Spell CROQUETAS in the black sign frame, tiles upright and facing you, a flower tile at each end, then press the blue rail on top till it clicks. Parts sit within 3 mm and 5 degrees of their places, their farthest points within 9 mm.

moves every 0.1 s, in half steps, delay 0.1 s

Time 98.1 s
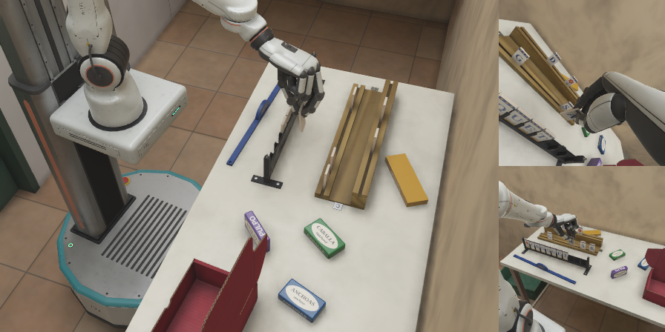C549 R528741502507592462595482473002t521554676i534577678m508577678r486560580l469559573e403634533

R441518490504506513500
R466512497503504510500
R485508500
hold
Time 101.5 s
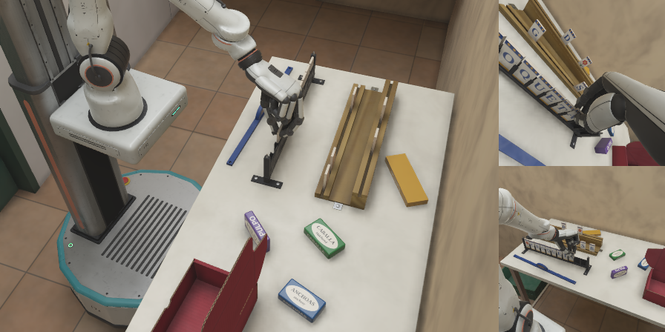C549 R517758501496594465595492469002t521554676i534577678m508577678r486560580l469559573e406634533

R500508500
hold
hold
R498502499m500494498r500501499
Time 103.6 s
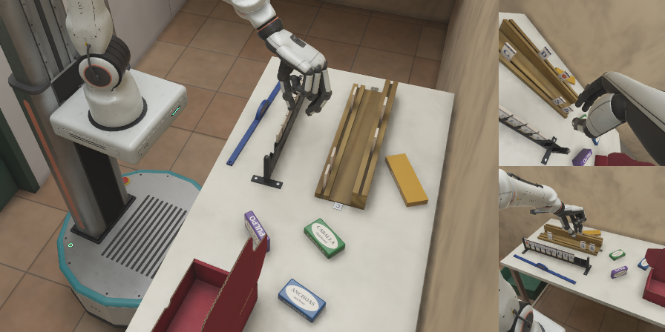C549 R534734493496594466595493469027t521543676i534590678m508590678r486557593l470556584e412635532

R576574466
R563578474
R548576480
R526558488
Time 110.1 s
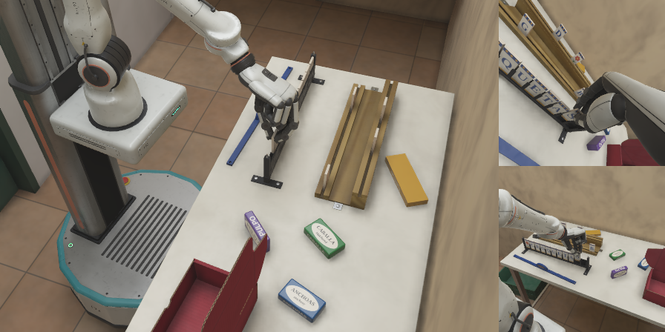C549 R514753492497594467595493470001t522553676i534576678m510575678r486561579l469559572e399634534

R498508499
R498508499
R499508498
R500508500
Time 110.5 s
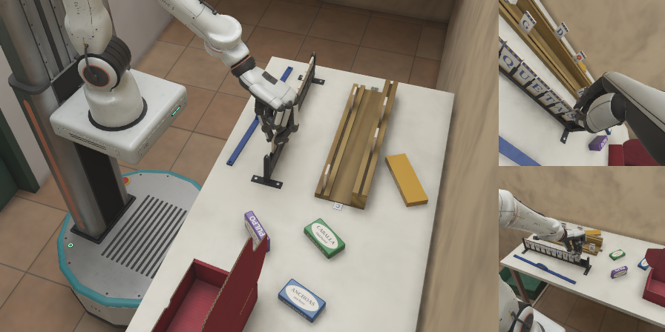C549 R514755492497594467595493470001t522553676i534576678m510575678r486561579l469559572e400634533

R498510501
R498510499
R498510499
R499508498
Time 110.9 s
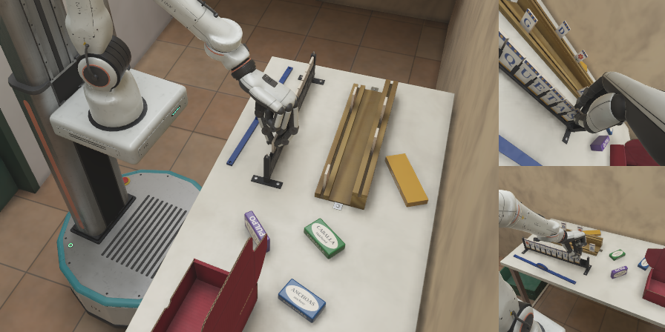C549 R514758492497594467595493470001t522553676i533576678m510575678r486561579l469559572e403634533

R499506498
hold
hold
R498498501
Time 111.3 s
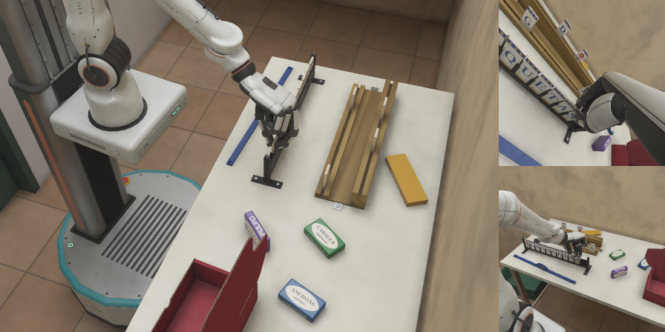C549 R514759492497594467595493471001t522553676i533576678m510575678r486561579l469559572e403634533

hold
hold
R499500498t501511497i499495498m499493496
R499502498t500504499i500498499m500498499
Rt500499500i500501500m500501500
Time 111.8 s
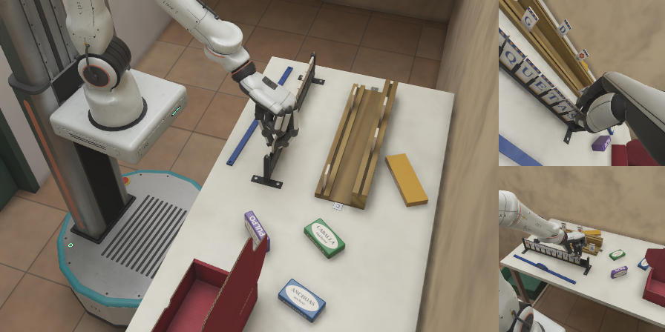C549 R514759492497594467595492470002t522553676i533576678m510575678r486561579l469559572e403634533

R498498501t500499500i500502500
R498486501t500498500i500502500m500502500
R498470501t500498500i500503500m500502500
R501454498t500495499i500506500m500507499r500499502l500499502
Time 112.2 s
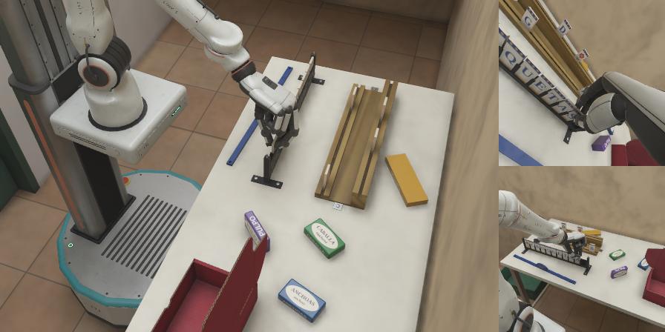C549 R514757492497594467595492470006t521550677i534579678m510578678r486561579l469559572e401634533

R505444496t500490500i500512500m500513500
R515432496t500493500r500497509l501497507
R526426495500500500500r500498506l501499504
R546424493m499502500r500497506l501498508
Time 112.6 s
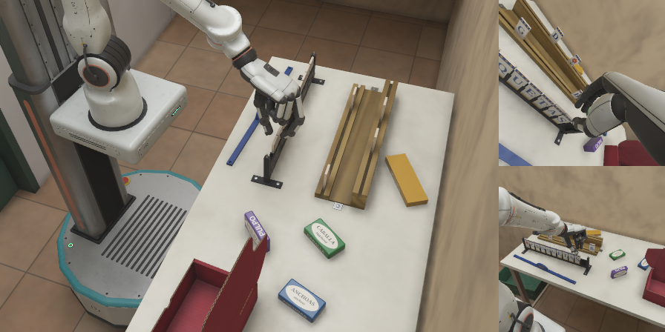C549 R517744492498594467595492471026t521542677i534590678m510590678r486558585l469557577e396634534

R567430493r500499507
R586446494l501499506
R596466495
R602488500498500499500
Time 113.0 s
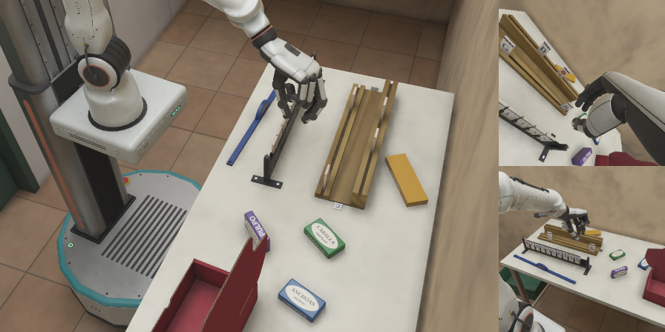C549 R530732491497594467595493470027t521542677i534591678m509591678r486556592l469555583e403634533

R601506504
R600520507
R598530507
R596538508497500497500
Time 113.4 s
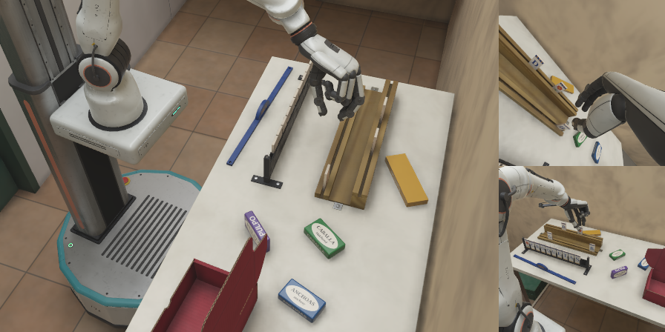C549 R552733491496594466595493470027t521542677i534591678m509591678r486557593l470555585e424637530

R593542507496500495500
R585544505
R571540503
R548530501
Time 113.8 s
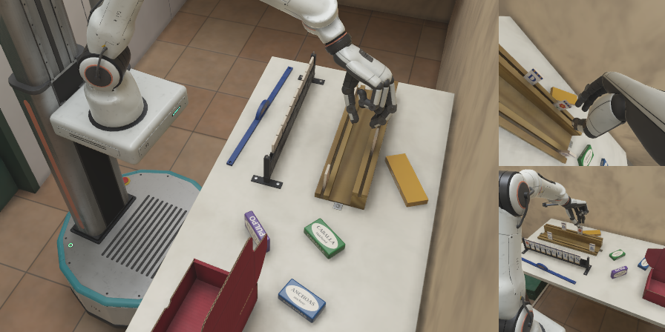C549 R572742493496594465595493470027t521542677i534591678m509591678r486557593l470555585e445646529

R526520497
R510508497
hold
hold
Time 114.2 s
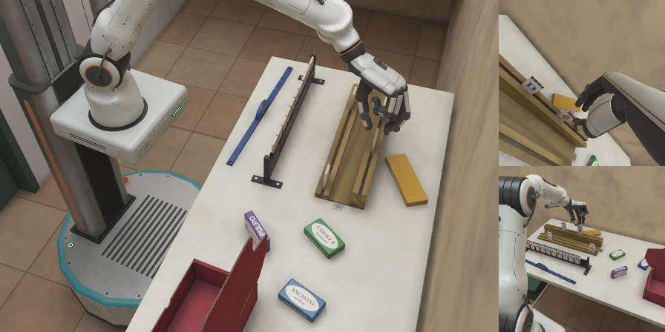C549 R580747493497594465595492470027t521542677i534591678m509591678r486557593l470555585e452650529

hold
hold
R497506497t500503500i500498500m500497500
R497514497t500505500i500496500m500495500
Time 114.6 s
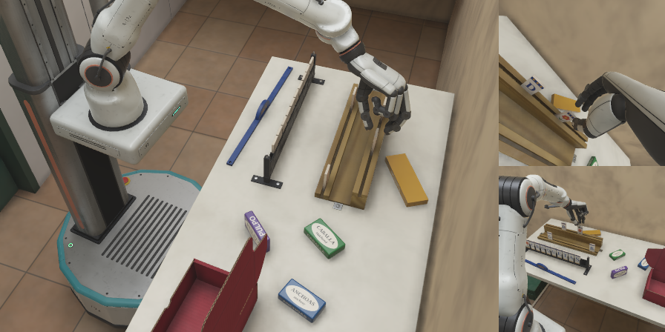C549 R580747493498594465595491470027t521542677i534591678m509591678r486557593l470555585e452650529

R495526497t500505500
R498530499t500505500i500496500m500495500
R498524499t500504500i500496500m500495500
R498514499t500504500i500496500m500495500
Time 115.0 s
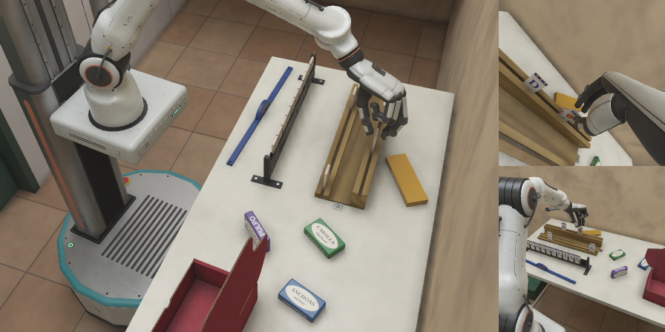C549 R580753493498594465595491470016t522548677i534586678m509585678r486557593l470555585e454652529

Rt500504500i500496500m500495500
R498500499t500504500i500496500m500495500
Rt500504500i500495500m500495500
Rt499505500i500495500m500495500
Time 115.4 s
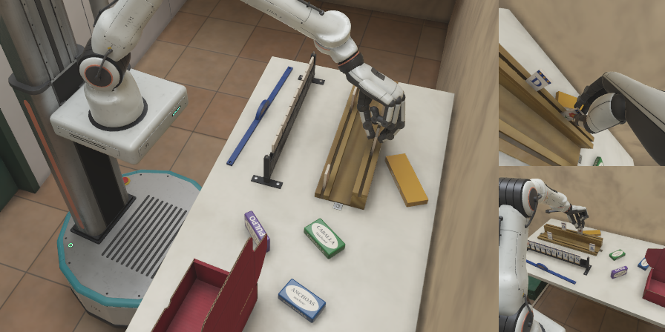C549 R580755493498594465595491470006t522552677i534581678m509579678r486557593l470555585e454652528

R498492499t499500500i500495500m500500499
R496488499i500497500
R496478499t500508498i499498499m500496498r500500499l500500499
R496472499t501514495i499497498m500493497r500500496l501500496
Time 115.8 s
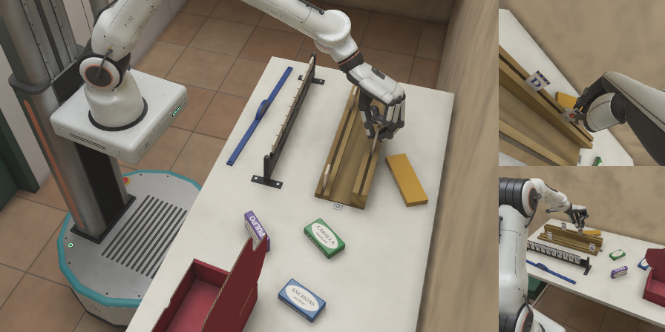C549 R580753493498594465595491470005t521552677i534577678m509578678r486557593l470555585e453651529

R492474500t502519494i498495497m499491497
R480482502t502517494i498493497r500500496l501501496
R451482502t502515495r500500496l501501496
R422480497r500500496
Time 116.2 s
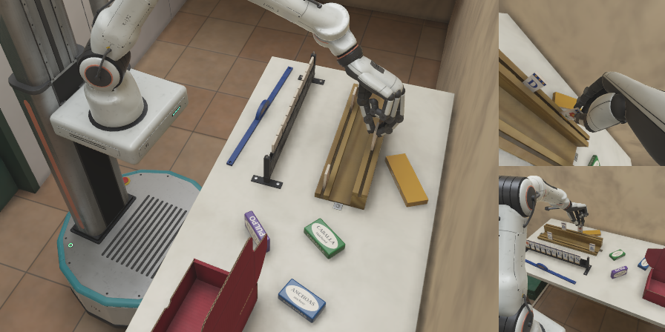C549 R577749493498594465595491470002t521554677i533578678m508577678r486557589l470556580e448647529

R402478491500502500500r500501496l501501497
R394478485r500501496l500501497
R392476479
R394476472r499501496l500501497
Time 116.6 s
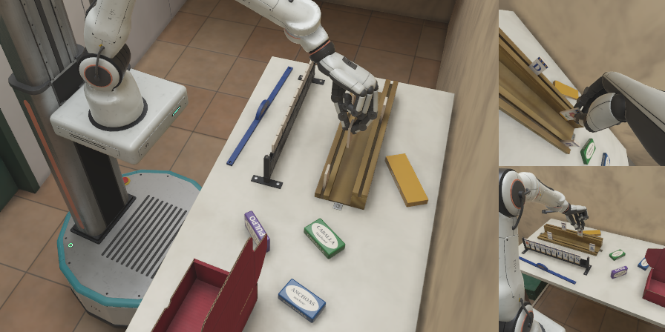C549 R557744491499593464595490470002t522554677i533578678m508576678r487557584l470557576e429639530

R393478468
R389480469
R391484475t501515495r500502499l500501498
R393488481
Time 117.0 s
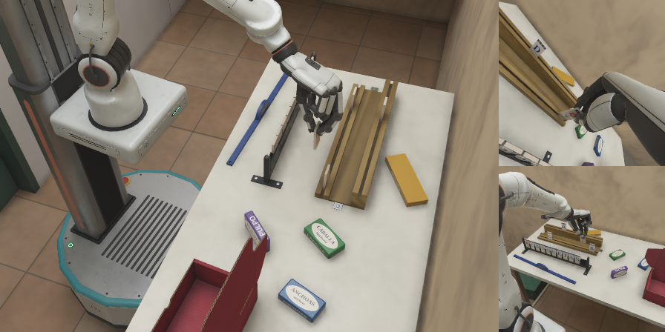C549 R534739485499594465595490470002t522554677i533578678m508576678r486558581l470558574e408634532

R396494486
R407500493r499502499
R435504500
R461506501
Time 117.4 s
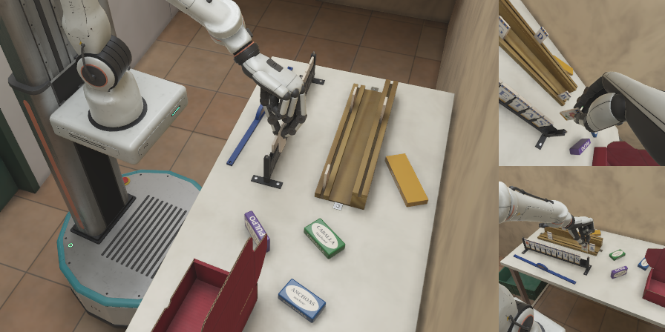C549 R515738483499594465595490470002t521554677i533578678m508576678r486560580l469559572e393635536

R484506501
R496504499501502502500
R499502498501502502500
hold
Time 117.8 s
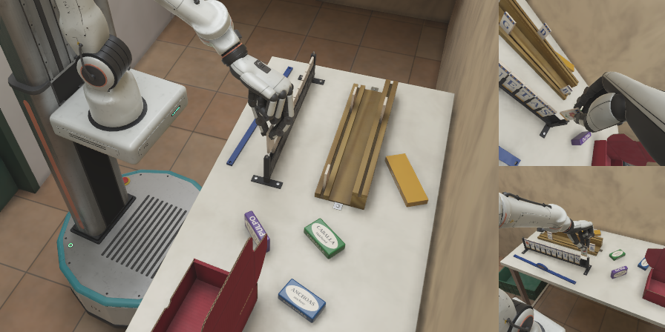C549 R510739483498594465595490469002t521554677i533578678m508576678r485561580l469559572e389635537

hold
hold
hold
R500500500499496502500
R500504500499492504500
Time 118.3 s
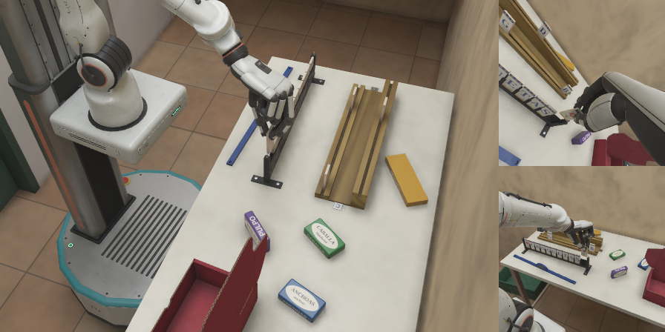C549 R510740483497594465595491469002t521554677i533578678m508576678r485561580l469559572e389635537

R500510500501494504500
R499516498
R499522498
R498526501500498500500i499494498m500492496
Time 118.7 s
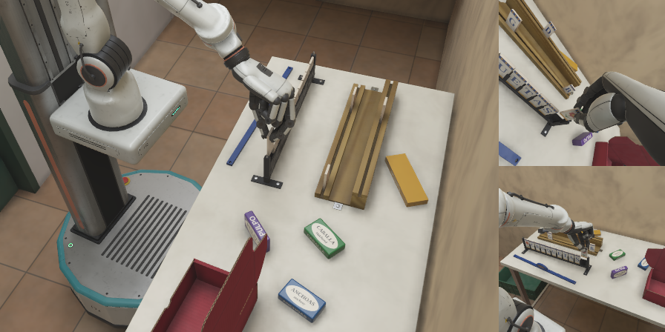C549 R510742483496594465596494473002t521554677i533578678m508576678r485561580l469559572e391635536

R498522501
R498514499
R498508501
R498502501
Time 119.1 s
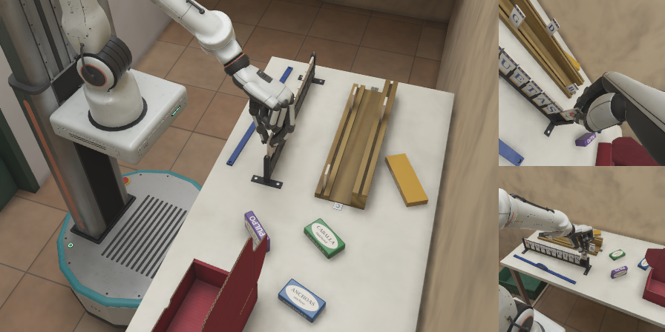C549 R510747483497594465596494473002t522554677i533578678m509576678r485561580l469559572e394635536

hold
hold
R498502499
R498506499
R498510499
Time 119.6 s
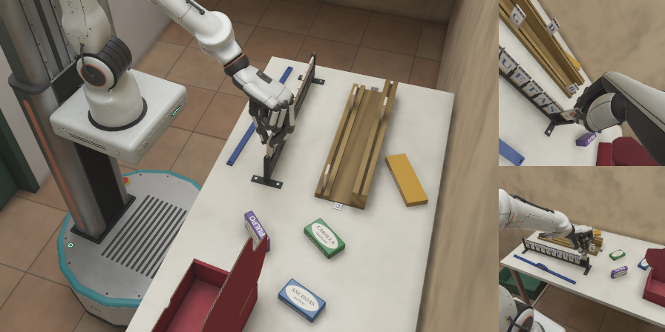C549 R510747483497594465596494473002t522554677i533578678m509576678r485561580l469559572e394634536

R500510500
R502508499
R502508499
R499510498
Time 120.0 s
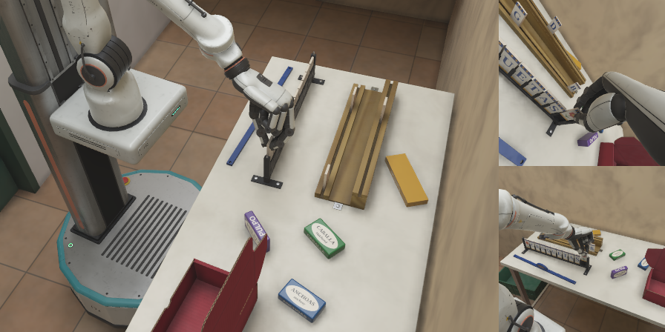C549 R510750483496594465596494473002t522554677i533578678m509576678r485561580l469559572e396634535

R498510499
R498508499
R498508501
R498510501
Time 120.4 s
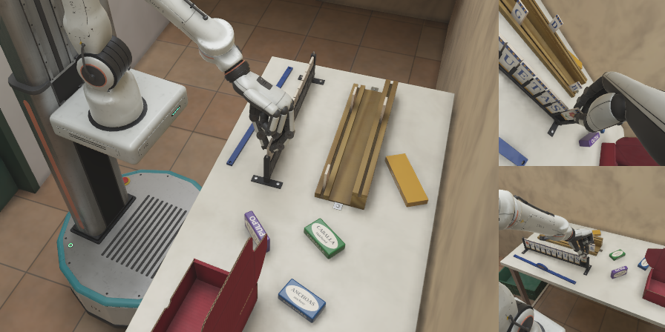C549 R510752483497594465596494473002t522554677i533578678m509576678r485561580l469559572e397634535

R500510500
R499510498
R498508499
R498508501
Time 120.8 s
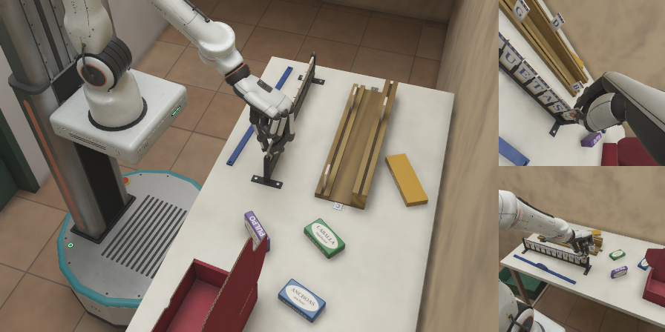C549 R510754483496594465596494473002t522554677i533578678m509576678r485561580l469559572e398634534

R498510501
R499510498
R499508498
R498508501
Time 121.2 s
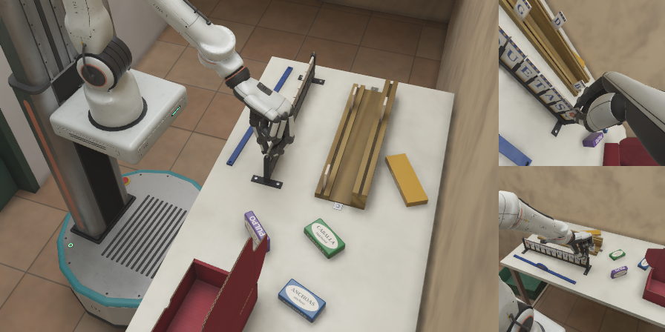C549 R510756483497594465596494473002t522554677i533578678m509576678r485561580l469559572e400634534

R498510501
R498510499t500515495m499491495
R499510498
R498508499
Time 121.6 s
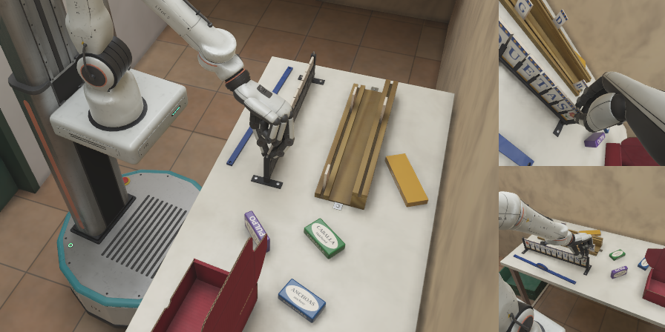C549 R510759483497594465596493473001t521554677i533578678m509576677r485561580l469559572e402634533

R498506499
hold
hold
Rt501511497i499496499m500493497
R498504499t500504499i500499500m500498499
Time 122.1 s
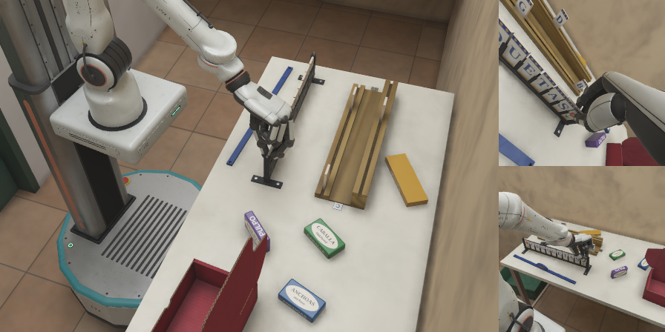C549 R510759483497594465596493473002t521554677i533578678m509576677r485561580l469559572e402634533

Rt500499500i500501500m500501500
R498502499t500499500i500501500
R498490499t500498500i500502500m500502500
R499476498t500498500i500503500m500502500
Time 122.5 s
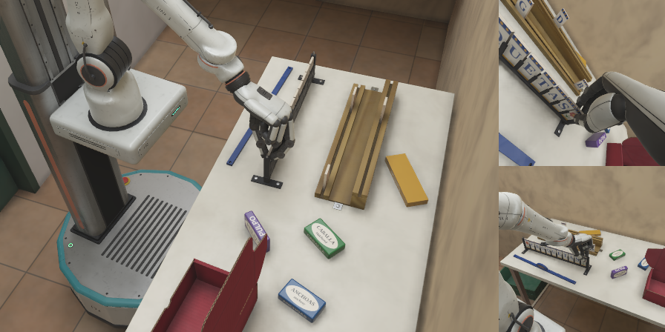C549 R510759483497594465596494473006t521552677i533580678m509579678r485561580l469559572e402634533

R502460501t500495500i500506500m500507500r500499502l500499502
R506454507500502500500t500490500i500511500m500513500r500500505
R516450518502502499500i500509500m500511500r500498505l501497507
R524454533504504501500r500498509l501498505
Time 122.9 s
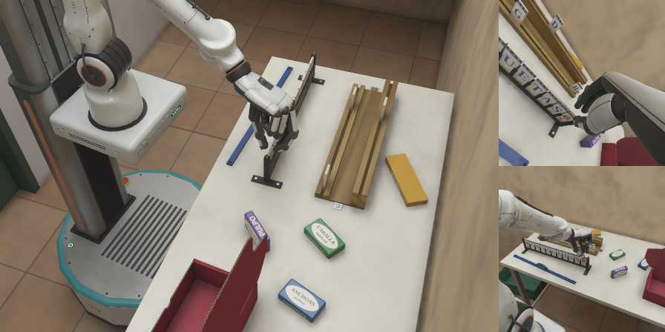C549 R512750485497594465596493472025t521544677i533589678m509590678r486560584l469558575e397634535

R524466554506504498500r500498508l501498508
R518484576508506498500r500499507
R507498591508506498500r500500503l501499505
R497508601510506497500r500499502
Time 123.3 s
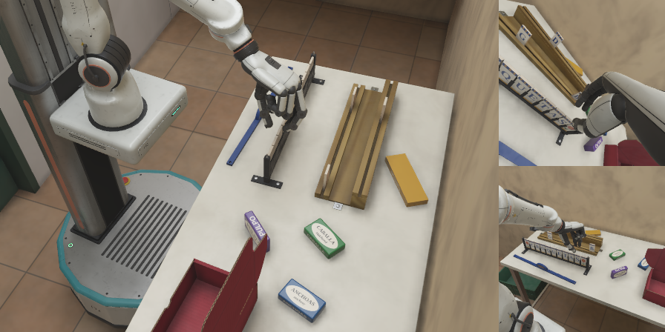C549 R516745500496595470594493468028t521542677i533591678m509592678r486558592l469555583e395634534

R487516601510506497500
R479520602510506497500
R476524598510506497500
R474528597510506499500
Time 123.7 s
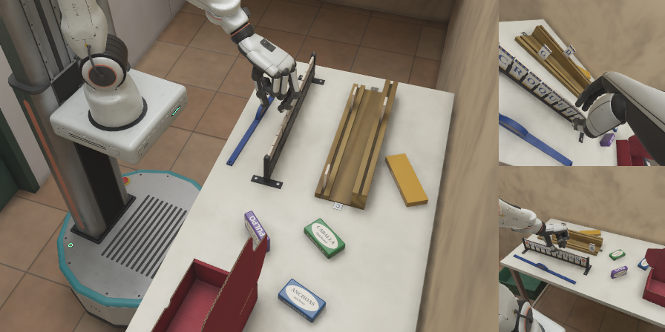C549 R513748520498597474593492464028t521542677i533591678m509592678r486557593l470555584e394635532

R472536593508504500500
R475544588508504500500
R480554570508504500500
R487558548508504500500
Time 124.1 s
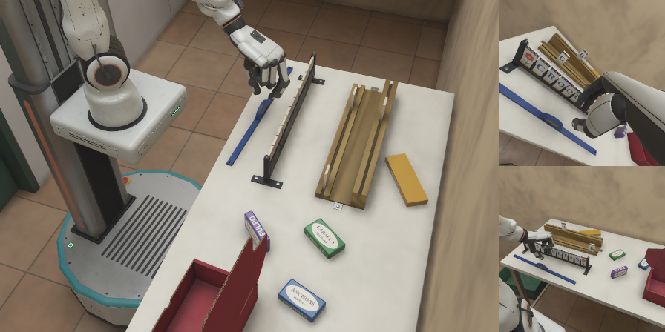C549 R508756540499598478591492460028t521542677i533591678m509592678r486557593l470555584e397634532

R492548523
R496534507
R498518501
hold
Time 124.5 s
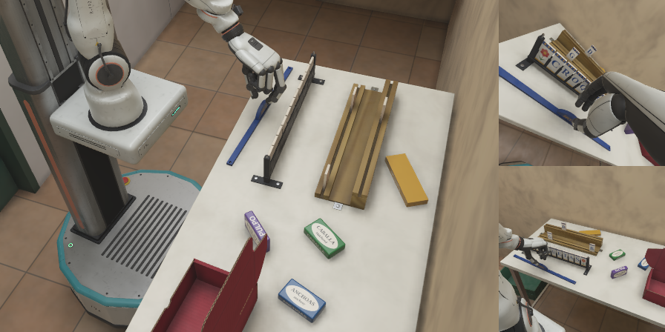C549 R506766545498598481591493458028t521542677i533591678m509592678r486557593l470555584e406634535

hold
hold
R499498498
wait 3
R499510496t500504500i500498500m500498500
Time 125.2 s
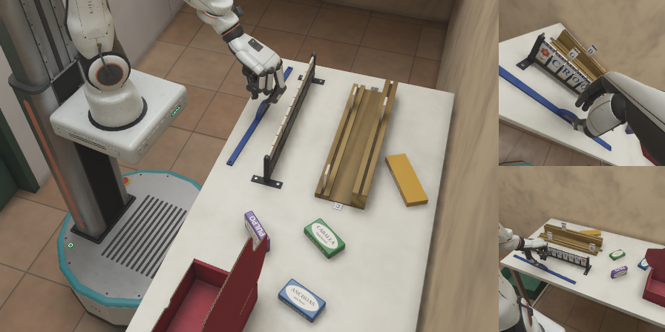C549 R506766545498598481591493458028t521542677i533591678m509592678r486557593l470555584e405634535

R499522496500498500500t500506500i500495500m500496500
R499532496m500496500
R499536496t500505500i500495500m500496500
R498532499t500505500i500495500m500496500
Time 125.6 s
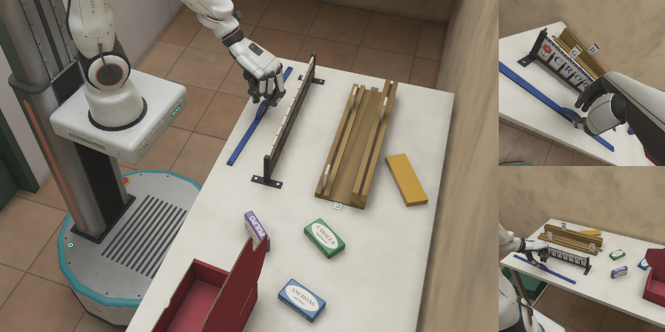C549 R507771544498598481591494459019t521547677i533587678m509588678r486557593l470555584e411635537

R498524499500500500500t500505500i500495500m500496500
Rt500501500i500495500m500496500
R499502498i500495500m500496500
Ri500499500m500496500
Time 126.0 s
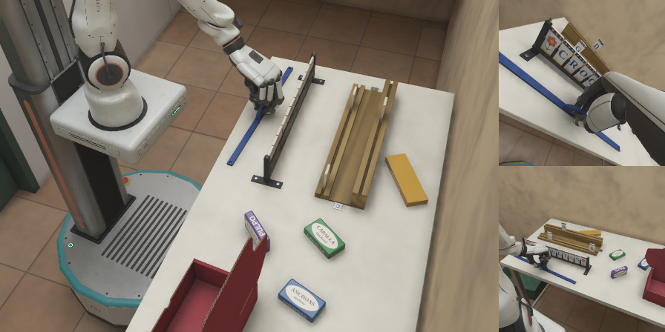C549 R506776544498598481591494459011t521551677i534582678m509584678r486557593l470555584e413635538

Rm500495500
Rm500495500
Rt501507498i499496499m500498499
Rt502520494i498490497m499494496r500501497l500501497
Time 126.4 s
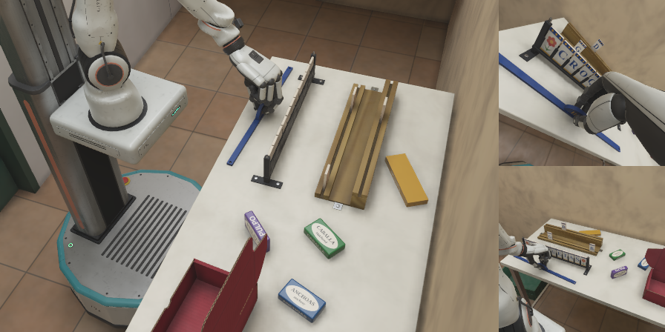C549 R507776544498598481591494459010t521549677i534581678m509579678r486557593l470555584e413635538

Rt504532488i497485494m499488493r500500496l501501496
Rt504534486i497484493m499486492r500500496
Rm499485493r500500496l501501496
Ri497484494r500500496
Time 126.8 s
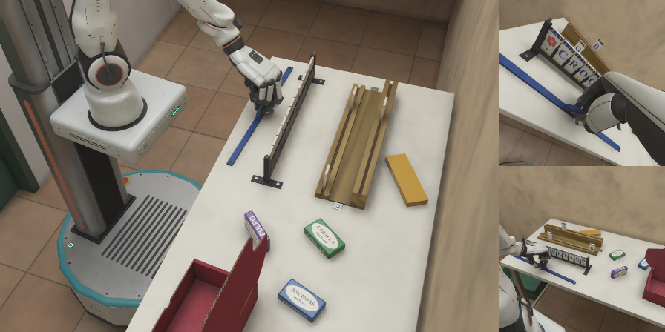C549 R506776544498598481591494459005t521552676i533579678m509579677r486557589l470556580e413635538

Rr500501496l501501497
R499494498r500501496l500501497
R499482498
R499464498m499485492r500501496l500501497
